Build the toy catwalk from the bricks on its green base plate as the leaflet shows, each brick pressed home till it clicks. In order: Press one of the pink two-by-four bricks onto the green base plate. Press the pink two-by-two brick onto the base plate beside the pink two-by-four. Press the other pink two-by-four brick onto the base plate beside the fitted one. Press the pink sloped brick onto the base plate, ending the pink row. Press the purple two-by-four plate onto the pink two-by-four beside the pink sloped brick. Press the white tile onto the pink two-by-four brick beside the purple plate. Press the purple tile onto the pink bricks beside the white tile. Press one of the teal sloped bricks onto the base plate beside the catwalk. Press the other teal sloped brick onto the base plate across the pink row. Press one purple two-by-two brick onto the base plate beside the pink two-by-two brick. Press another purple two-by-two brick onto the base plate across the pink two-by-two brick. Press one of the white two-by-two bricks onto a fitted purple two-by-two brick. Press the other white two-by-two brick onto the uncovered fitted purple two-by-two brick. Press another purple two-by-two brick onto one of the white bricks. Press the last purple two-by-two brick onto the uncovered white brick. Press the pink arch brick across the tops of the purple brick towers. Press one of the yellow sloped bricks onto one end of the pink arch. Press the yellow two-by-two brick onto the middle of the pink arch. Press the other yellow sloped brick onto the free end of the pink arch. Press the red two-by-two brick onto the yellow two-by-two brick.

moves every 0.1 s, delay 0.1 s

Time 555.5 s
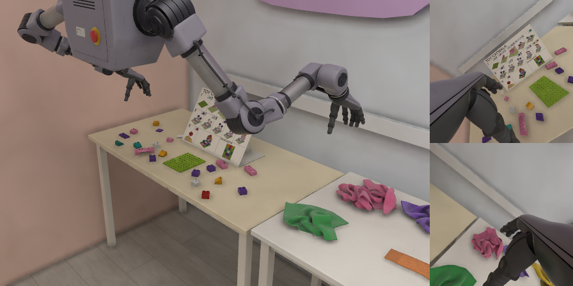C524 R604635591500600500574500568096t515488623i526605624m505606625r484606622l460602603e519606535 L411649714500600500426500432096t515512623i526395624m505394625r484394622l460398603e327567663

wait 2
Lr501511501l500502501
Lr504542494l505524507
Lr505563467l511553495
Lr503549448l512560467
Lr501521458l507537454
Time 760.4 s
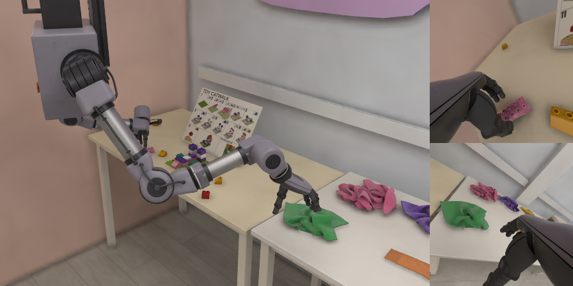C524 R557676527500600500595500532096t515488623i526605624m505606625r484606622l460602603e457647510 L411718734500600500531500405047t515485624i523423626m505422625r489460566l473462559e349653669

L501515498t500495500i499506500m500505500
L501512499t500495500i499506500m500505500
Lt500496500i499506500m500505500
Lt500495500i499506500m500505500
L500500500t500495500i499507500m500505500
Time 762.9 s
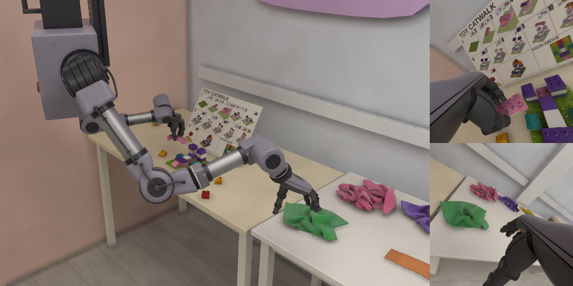C524 R557676527500600500595500532096t515488623i526605624m505606625r484606622l460602603e457648510 L456703723499600501452500412025t514474624i522435626m505434625r488458556l472460551e371659663

L542500490500519499500
L541502490500519500500
L533506492500514500500
L524509494500508499500
L512506496
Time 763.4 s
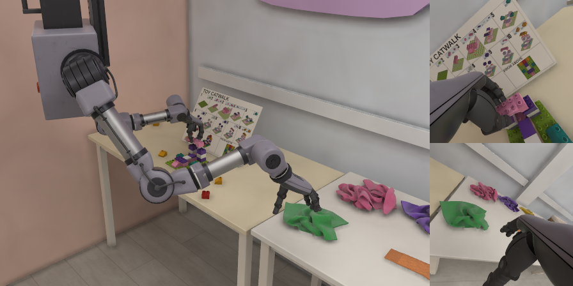C524 R558676527500600500595500532096t515488623i526605624m505606625r484606622l460602603e457648510 L476704718499600501428500431025t514474624i522435626m505434625r488458556l472460551e387659661

L504503498
L500500500500500500500
hold
hold
L500501499500499499500
L499503498501498499500t507464485r500499499l500499500
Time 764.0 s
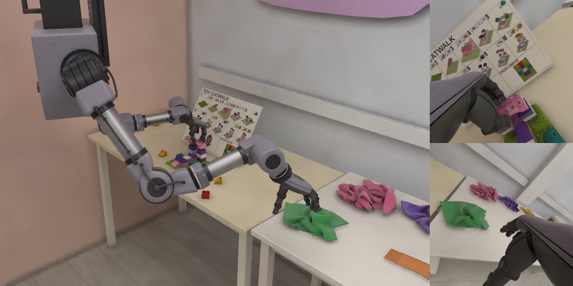C524 R557676527500600500595500532096t515488623i526605624m505606625r484606622l460602603e457647510 L478705717500600501427500432025t514474624i522435626m505434625r488458556l472460551e390659660

L499505498501498499500
L499504499
L499502501
L499501502
L499501500
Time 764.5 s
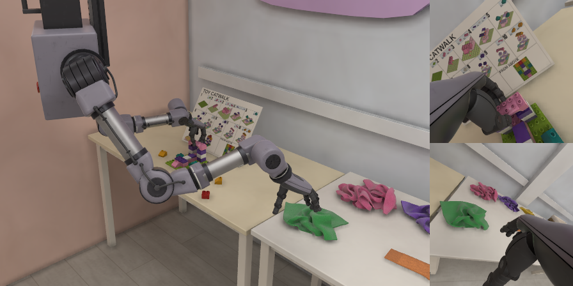C524 R557676527500600500595500532096t515488623i526605624m505606625r484606622l460602603e457647510 L478707717501600502428502430025t516475624i522435626m505434625r488457556l472460551e389659658

L500501498
L501501498
L502501500
Lt504464485
L499502500
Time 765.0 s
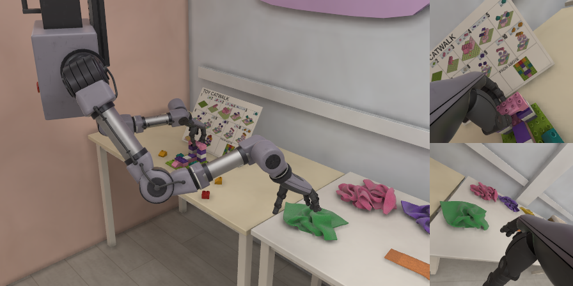C524 R557676527500600500595500532096t515488623i526605624m505606625r484606622l460602603e457647510 L478707717501600502428502430025t516475624i522435626m505434625r488457556l472460551e390659658

L498505499
L497508498
L496511497
L495513496
hold
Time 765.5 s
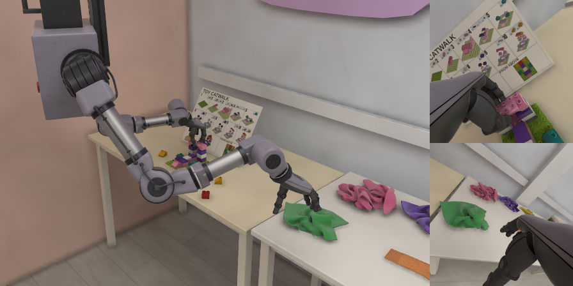C524 R558676527500600500595500532096t515488623i526605624m505606625r484606622l460602603e457647510 L478707717502600502428503430025t515475624i522435626m505434625r488457556l472460551e389660658

hold
L495512496
hold
L495511496
L498506498
L500501501
L501499501
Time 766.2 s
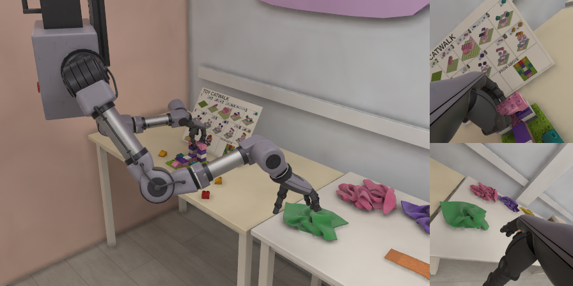C524 R557676527500600500595500532096t515488623i526605624m505606625r484606622l460602603e457648510 L479708717502600502428503430025t515475624i522435625m505434624r488457556l472460551e389660658

L500497501
L500494500
L500492500
L500494500
hold
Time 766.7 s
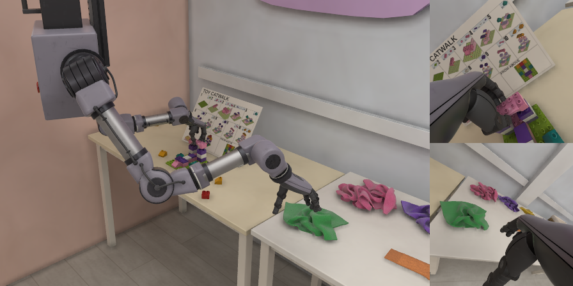C524 R557676527500600500595500532096t515488623i526605624m505606625r484606622l460602603e457648510 L479705717501600501428502430025t515475624i522435625m505434624r488457556l472460551e390659659

hold
hold
L500504499500502500500
L499507498501505499500
L498506499
L499504500
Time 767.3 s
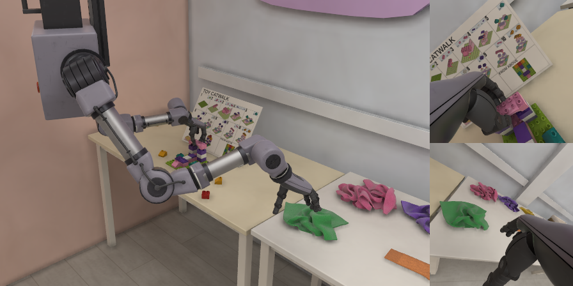C524 R557676527500600500595500532096t515488623i526605624m505606625r484606622l460602603e457647510 L478707717502600502425503433025t515475624i522435625m505434624r488457556l472460551e389659659

L500502501
L500501501
L499500500
L500500498
L501500499
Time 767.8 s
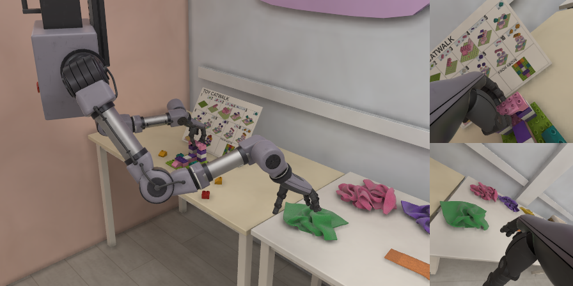C524 R557676527500600500595500532096t515488623i526605624m505606625r484606622l460602603e457647510 L478707717502600502425503434025t515475624i522435625m505434624r488457556l472460551e388660659

L502501500
L501501501
L499502500
L498504499
L497507498
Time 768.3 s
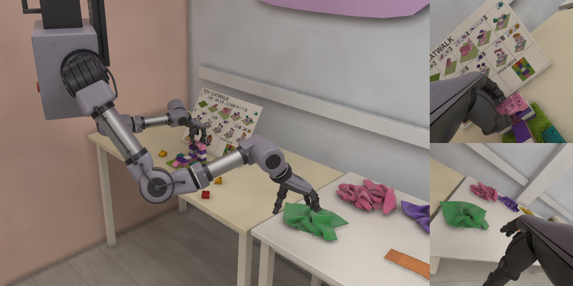C524 R557676527500600500595500532096t515488623i526605624m505606625r484606622l460602603e457647510 L478708717502600502425503434025t515475624i522435625m505434624r488457556l472460551e389660659

L496510497
L495512497
hold
L495509497
hold
hold
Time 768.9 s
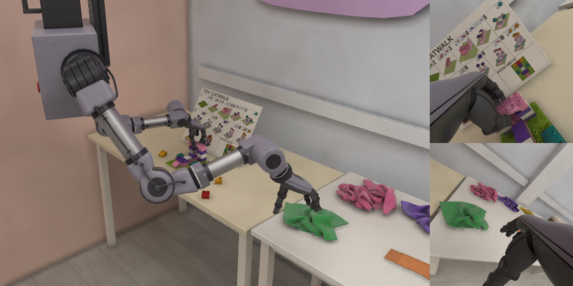C524 R558676527500600500595500532096t515488623i526605624m505606625r484606622l460602603e457647510 L478709717503600503425504434025t515475624i522435625m505434624r488457556l472460551e388660658

L497506498t501481495i499511497m500508497
L498504499t500501500i500501500m500501500
L499502500i500499500m500499500
L500501501
L500500500t500500499i500499500m500499500
L500497500m500499500
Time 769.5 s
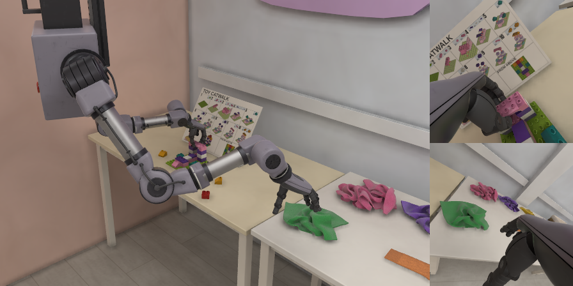C524 R557676527500600500595500532096t515488623i526605624m505606625r484606622l460602603e457648510 L478709717502600502425503434030t515477624i522433626m505433625r488457556l472460551e389660659

L500485500t500504500i500495500m500495500
L500473501t500507500i501491499m500491500r500502505l500501504
L500470501t500508500i501489499m500489500r500503506
L500474500i501493500r500502508l500501504
L500485499m500498500l500501504
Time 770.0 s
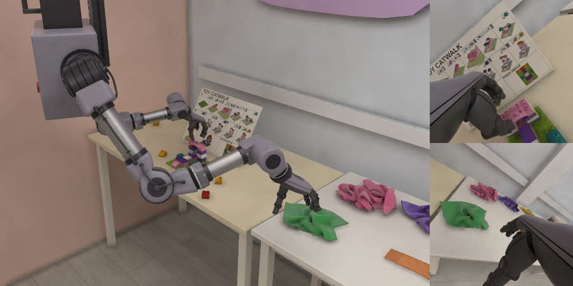C524 R557676527500600500595500532096t515488623i526605624m505606625r484606622l460602603e457647510 L478698717502600503425503434047t515484624i523422625m505422625r489460561l472461554e388659660

Lr500500504l500501504
Lt500500501l500501503
Ll500501502
hold
Lt500502501i500497501m500504499
Lt500510501i501488502m500517489
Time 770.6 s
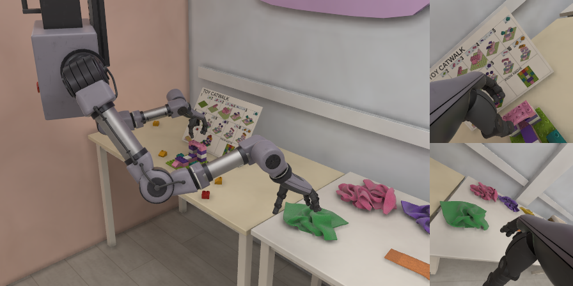C524 R557676527500600500595500532096t515488623i526605624m505606625r484606622l460602603e457647510 L478696717502600502425503434050t515486625i523421626m505421625r489460566l473462559e388659661

Lt500519500i502483501m500530471
Lt500522498i502482498m500529458
Lt500516497i501487497m500514466
Lt500508498m500505481
Lm500501492
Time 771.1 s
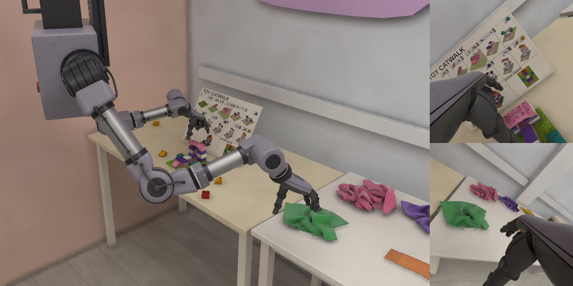C524 R557676527500600500595500532096t515488623i526605624m505606625r484606622l460602603e457647510 L478696717502600502425503434069t515510623i526397625m505456579r489460566l473462559e388659661

hold
hold
L491498503500507500500t500493501i499507501
L481496506500513501500t500489501i499510501
L473499508500517501500t500487501i499512501
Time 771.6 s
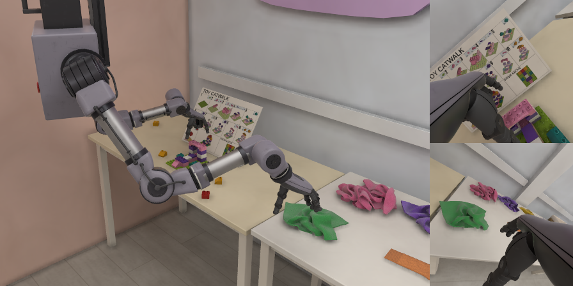C524 R558676527500600500595500532096t515488623i526605624m505606625r484606622l460602603e457647510 L476696717502600502421503438064t515508624i525400625m505457574r489460566l473462559e386659662

L472504507499518500500t500489500i499510500
L472508507499519500500t500489500i499510500
L472509507499519500500t500489500i499510500
L473509507499519501500t500494500i500505500
L473510507499519501500t500495500i500505500
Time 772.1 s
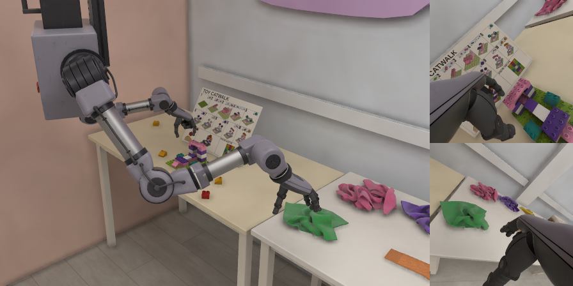C524 R557676527500600500595500532096t515488623i526605624m505606625r484606622l460602603e457647510 L462698721502600501406502467038t515490624i524417626m505457574r489460566l473462559e367654676

L474511507499518500500t500497500i500504500
L474512507499518500500
L475514507500518500500t500502500i500501500
L476514507500518500500t500494500i499508499m500500499r500500499l500500499
L476516506499518501500t500501500i500501500m500499500r500500501l500500501
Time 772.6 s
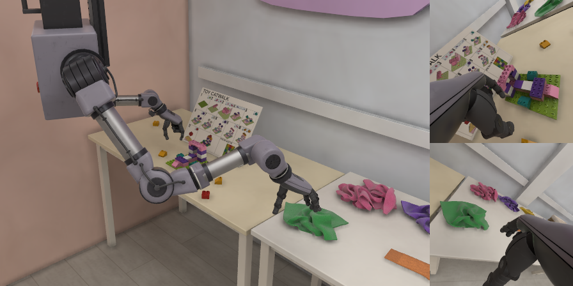C524 R557676527500600500595500532096t515488623i526605624m505606625r484606622l460602603e457647510 L449705725501600501400501499033t515487624i523422626m505457574r489460566l473462559e354643688

L476517506499519501500t500498500i500502500m500499500r500500501l500500501
L478518506500518501500t500501500i500496500m500500501
L480520505500518500500i500498500
L486520504500514500500
L491519502500510500500l500500499
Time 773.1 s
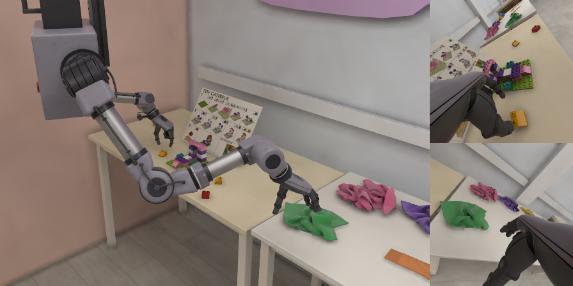C524 R557676527500600500595500532096t515488623i526605624m505606625r484606622l460602603e457647510 L437714728500600500405500531031t515485624i523422625m505456575r489460566l473462560e352637694

L495512501500505501500m500500499
L498505500
hold
L500500500500500500500
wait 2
L500508500t500498500i500502500
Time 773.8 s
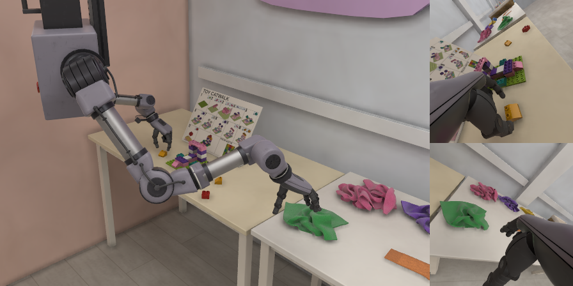C524 R557676527500600500595500532096t515488623i526605624m505606625r484606622l460602603e457647510 L435718728500600500407500537031t515485624i523422626m505456574r489460567l473462559e355639693

L500515500499501500500t500495500i500505500
L501515499
L501511500t500495500i500505500
L500506501t500496500i500505500
Lt500496500i500505500
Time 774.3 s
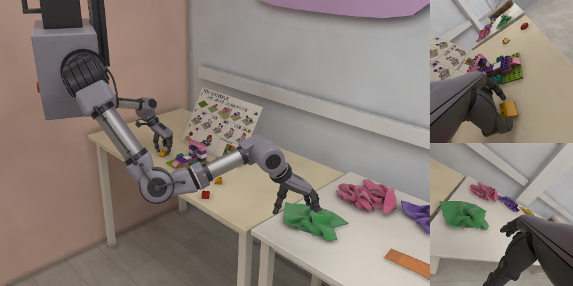C524 R557676527500600500595500532096t515488623i526605624m505606625r484606622l460602603e457647510 L436724728500600499408500538022t515480624i523428626m505456574r489460567l473462559e359642691

Lt500496500i500505500
Lt500496500i500505500
Lt500496500i500505500
Lt501488497i499512496m500500499r500500498l500500499
Lt502474492i498524490m500500497r500500497l500500498
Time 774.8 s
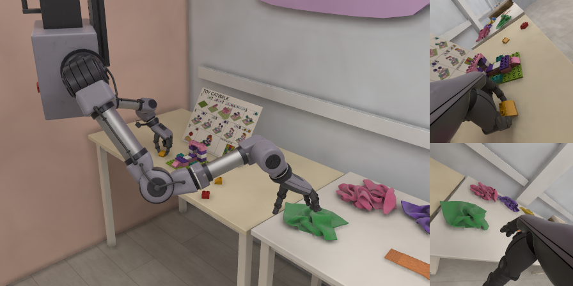C524 R557676527500600500595500532096t515488623i526605624m505606625r484606622l460602603e457647510 L436724728500600499408500538016t515476625i522434626m505456574r489460566l473462559e360642691

Lt504464485i497533483r500500497l500500497
L500498499500499500500t505465486i497532484m500500497r500500497
L502489496500495500500t508465486i497533484m500500497r500500497l500500498
L505479492500490500500i497534483m500500497r500500497l500500498
L508476487500485500500m500500497r500500497l500500498
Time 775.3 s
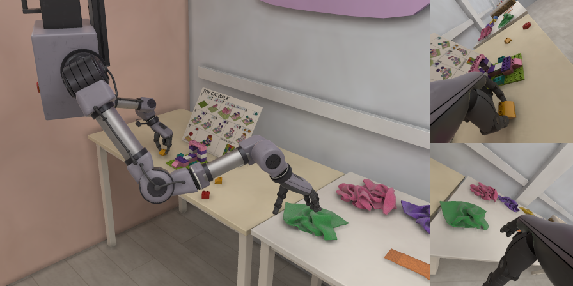C524 R557676527500600500595500532096t515488623i526605624m505606625r484606622l460602603e457647510 L436721727500600500406500534012t510473624i522435625m505456569r489460561l473462556e358642691

L512478483500482500500
L516481480500481499500t510465486m500500497r500499497l500499498
L519481480500480499500
L520482482500480500500t511465485m500500497r500499498l500499498
L522483486500480500500
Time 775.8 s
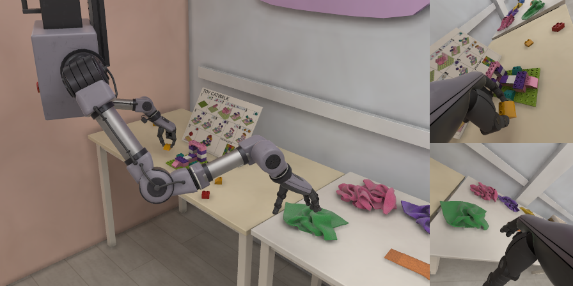C524 R557676527500600500595500532096t515488623i526605624m505606625r484606622l460602603e457647510 L443710718500600500400500501013t511473624i522435625m505456565r488459557l473461553e348642687

L525484488500480499500m500499498r500499499l500499499
L527485490500480499500
L528487492501480500500
L529488494501480500500
L530490496500480500500
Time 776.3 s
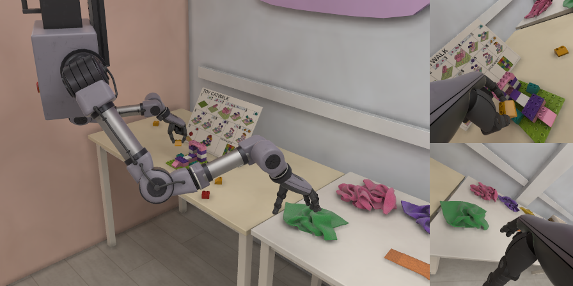C524 R557676527500600500595500532096t515488623i526605624m505606625r484606622l460602603e457648510 L457702713501600500406501466013t513473624i522435625m505455563r488458556l472460551e357654673

L531491497500480500500
L532492499501480501500
L531494500501480501500
L531497502500480500500
L531500502500481500500
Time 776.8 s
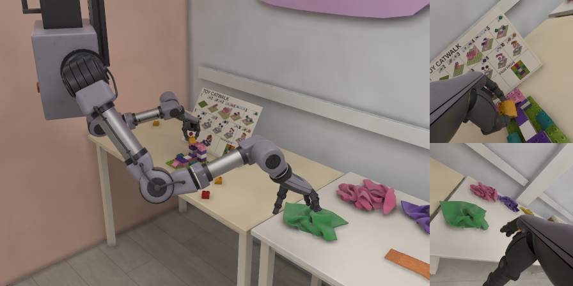C524 R557676527500600500595500532096t515488623i526605624m505606625r484606622l460602603e457648510 L473698712501600500424501435013t513474624i522435625m505455563r488458556l472460551e380660659

L527506502501485501500
L520510501501490501500t510465485r500499500l500499499
L511509501
hold
hold
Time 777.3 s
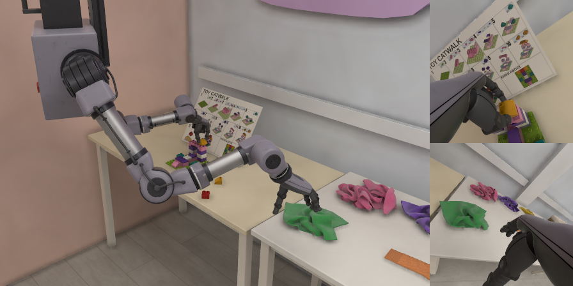C524 R557676527500600500595500532096t515488623i526605624m505606625r484606622l460602603e457648510 L483701712500600500438500421014t516474624i522435625m505455563r488457556l472460551e396659654

hold
L498502499
L496504499501501500500
L497505499
L499504500
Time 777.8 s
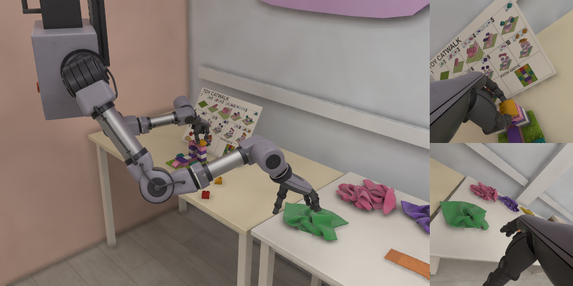C524 R557676527500600500595500532096t515488623i526605624m505606625r484606622l460602603e457647510 L482702712500600501438501422014t517474624i522435625m505455563r488457556l472460550e396659653

L500502501
L498501502t505464485
L498501500
L500501498
L502501498
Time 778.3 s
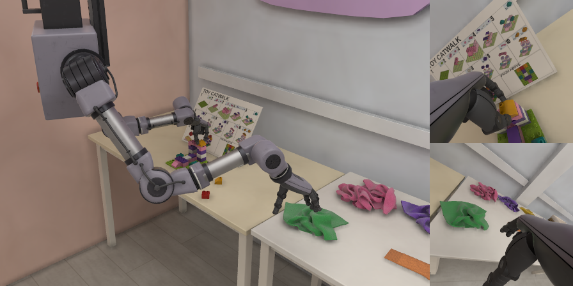C524 R557676527500600500595500532096t515488623i526605624m505606625r484606622l460602603e457647510 L482703712500600501438501422014t515474624i522435625m505455563r488457556l472460550e395660653

L503501501
L501501501
L499502500
L497505499
L496508498
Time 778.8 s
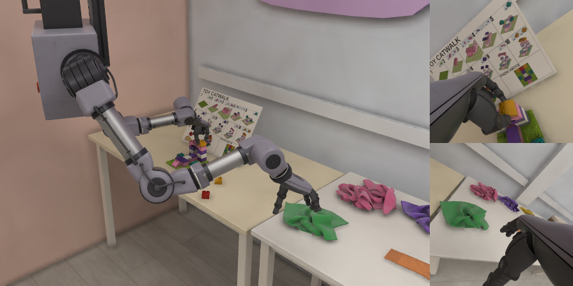C524 R557676527500600500595500532096t515488623i526605624m505606625r484606622l460602603e457647510 L482703712500600502438501422014t515474624i522435625m505455563r488457556l472460550e395659653

L496510497
L495512496
L495511496
hold
hold
L497507498t504482495i499519494
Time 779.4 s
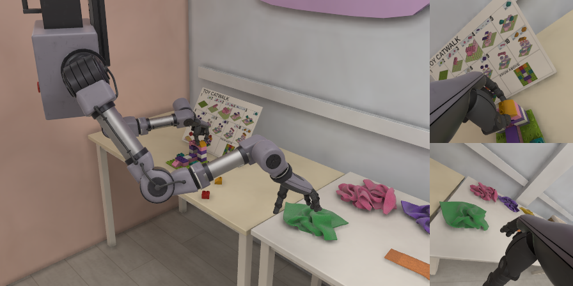C524 R558676527500600500595500532096t515488623i526605624m505606625r484606622l460602603e457647510 L482704712501600502438502422013t515473624i522434625m505455563r488457556l472460550e394660652

L498504499t500501500i500501500
L499503499i500499500
L500502500
L501500500t500501500
L500496500i500500499
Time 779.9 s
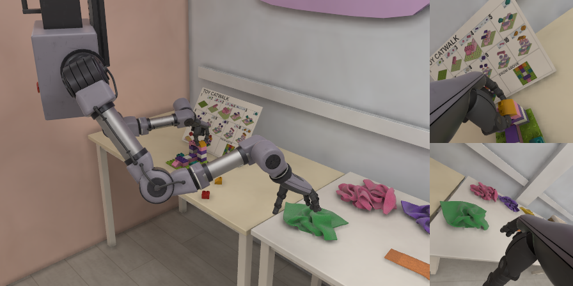C524 R557676527500600500595500532096t515488623i526605624m505606625r484606622l460602603e457648510 L482704712500600501438501422017t515475624i522432626m505455563r488457556l472460550e395660653

L500485500t500505500i500496500m500500501
L498473501t501508500i501491500m500501505r500502504l500501504
L492466502t500509500i501489500m500502507r500503507
L484467503i500494500m500501507r500503507l500501504
L481474502t500502500i500499500m500500506r500501505l500501504
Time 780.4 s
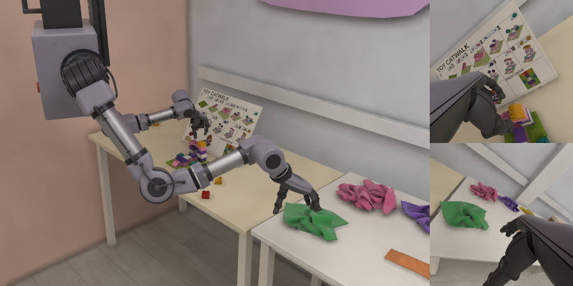C524 R557676527500600500595500532096t515488623i526605624m505606625r484606622l460602603e457647510 L480693713500600502438502422030t515484624i523422625m505457569r489460561l472461554e394660654

L482481502r500500503l500501504
L490491502m500500503l500501504
Lr500500501l500501502
L500500500
hold
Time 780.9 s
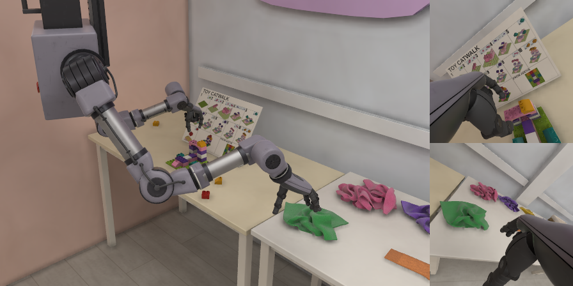C524 R557676527500600500595500532096t515488623i526605624m505606625r484606622l460602603e457647510 L474687714500600501438501422031t515485624i523422625m505457574r489460565l473462559e389660658

hold
B505504505
B514510515
B525518527
B535525538
B543531547
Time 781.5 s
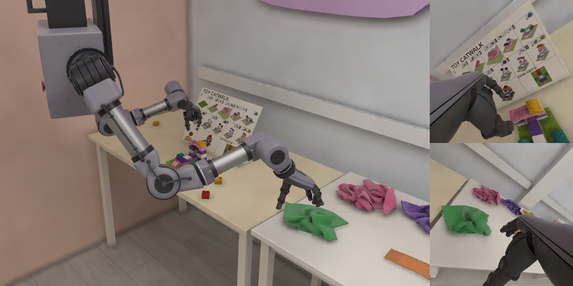C524 R563676538500600500593500536096t515488623i526605624m505606625r484606622l460602603e463647518 L472687721500600501441501419031t515485624i523422625m505457574r489460566l473462559e389660663

B549535552
B552538556
B553539558
B552539558
B549537554
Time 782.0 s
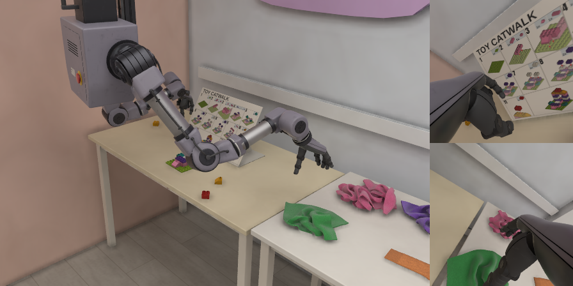C524 R584676600500600500585500553096t515488623i526605624m505606625r484606622l460602603e490647561 L461687763500600501457501410031t515485624i523422625m505457574r489460566l473462559e390660689

B544533548
B538528541
B530521533
B520513522
B510506511
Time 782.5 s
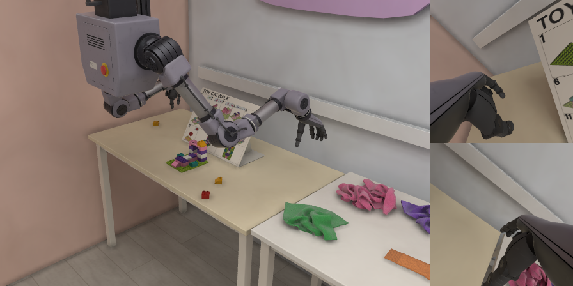C524 R593676657500600500575500566096t515488623i526605624m505606625r484606622l460602603e506647602 L444686797500600502473501404030t515485624i523422625m505457574r489460566l473462559e386660712

hold
hold
hold
hold
hold
